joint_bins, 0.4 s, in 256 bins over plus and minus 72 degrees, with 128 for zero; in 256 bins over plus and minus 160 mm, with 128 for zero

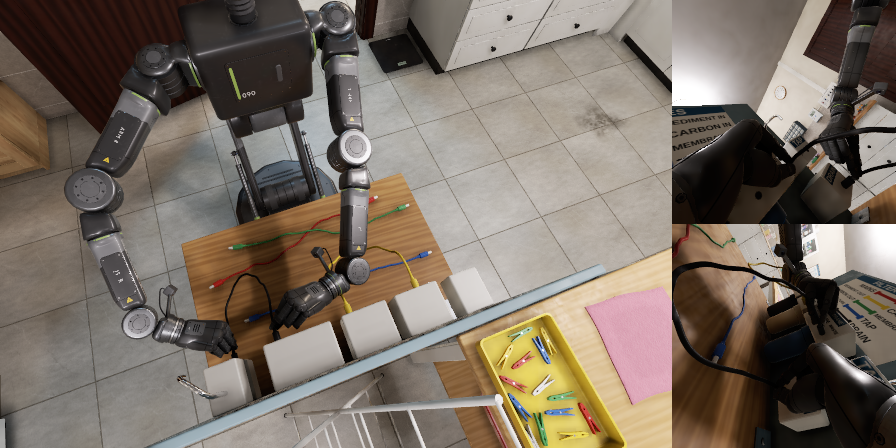R joints 82 43 -108 48 -4 47 52, 644 -292 97, 53 23 -82, 14 93 35, 0, tips 16 38 125, 17 54 126, 6 45 63, -11 43 56, -22 42 51. L joints 72 -9 -77 13 5 57 48, 649 -157 202, 41 -81 -42, 6 48 -87, 0, tips 17 -38 125, 17 -55 127, 6 -44 67, -10 -42 59, -21 -40 54. Torso joints 292. Base. Camera 777 -79 1048, -35 15 -93, 35 94 2

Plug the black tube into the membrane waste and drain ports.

131 138 127 148 126 119 128 0 128 128 128 128 128 128 128 128 128 128 128 128 128 128 128 123 144 129 167 128 107 124 1 128 128 128 128 128 128 128 128 130 128 129 129 128 128 129 128 129 128 128
